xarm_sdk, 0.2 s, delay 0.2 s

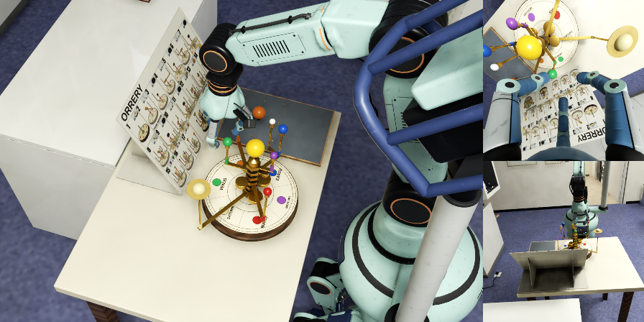R 409 -9 286, 0 1 -100, 85 53 1, 49, tips 0 -33 146, 28 16 146, -28 16 146. Base. Camera 113 698 1265, 19 -54 -82, -92 -38 4
arm.set_servo_cartesian([409.3, -8.5, 286.4, 179.7, -0.2, 121.9])
arm.set_gripper_position(294)
arm.move_thumb(0.0, -33.1, 146.1)
arm.move_index(27.9, 16.1, 146.1)
arm.move_middle(-28.2, 16.0, 145.9)
base.move(0.0, 0.0, 0.0)

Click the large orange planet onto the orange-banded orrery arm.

arm.set_servo_cartesian([410.9, -110.8, 264.6, 179.9, 0.2, 121.9])
arm.set_gripper_position(281)
arm.move_thumb(0.0, -33.1, 146.2)
arm.move_index(27.8, 15.5, 146.1)
arm.move_middle(-28.2, 16.6, 145.9)
